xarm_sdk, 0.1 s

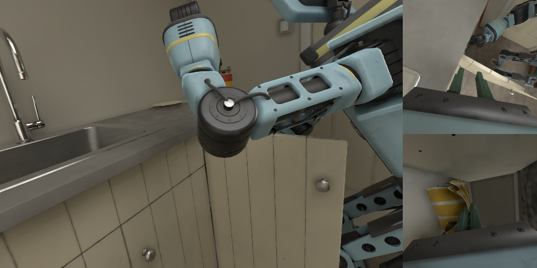R 654 58 657, 94 22 -26, 26 6 96, 4. L 470 254 1014, 9 -46 -88, -98 -18 0, 28. Base. Camera 133 819 1064, 54 -80 -26, -84 -53 -12
right.set_servo_cartesian([653.6, 58.2, 657.1, 105.3, 0.0, 103.2])
right.set_gripper_position(33)
left.set_servo_cartesian([470.4, 253.7, 1014.3, -179.7, -27.8, -79.8])
left.set_gripper_position(219)
base.move(0.0, 0.0, 0.0)

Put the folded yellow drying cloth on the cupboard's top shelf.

right.set_servo_cartesian([652.2, 57.9, 644.1, 105.5, 0.1, 103.2])
right.set_gripper_position(18)
left.set_servo_cartesian([470.4, 253.7, 1014.1, -179.8, -27.8, -79.7])
base.move(0.1, 0.0, 0.0)
